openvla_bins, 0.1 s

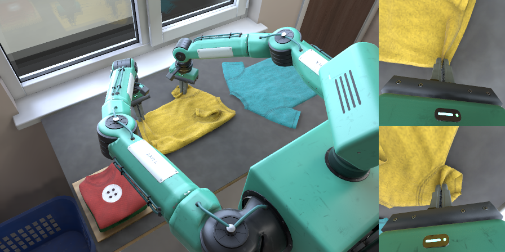R -24 -152 1306, -2 64 77, -92 -32 24, 3. L -192 -33 1201, 18 82 55, -81 44 -39, 4. Base. Camera 921, 2 -64 -77

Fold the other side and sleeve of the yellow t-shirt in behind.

128 128 128 128 128 128 0 128 128 128 128 128 128 14 128 128 128
